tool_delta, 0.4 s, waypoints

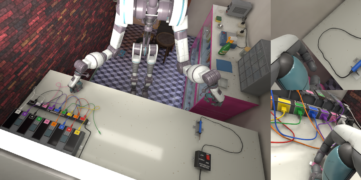R -481 1097 613, 3 99 -15, -77 -7 -64, 0, tips 26 43 134, 27 70 136, 9 55 79. L 611 902 426, 1 100 0, -84 1 54, 3, tips 24 -41 133, 27 -75 135, 9 -55 93. Base. Camera 1102, 4 86 50, 100 -5 0

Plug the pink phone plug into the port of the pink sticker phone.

R500500502500500500501t500507496i501495497m500501499 L500500500500500500499t500500501i500500501m500500501 B500500500
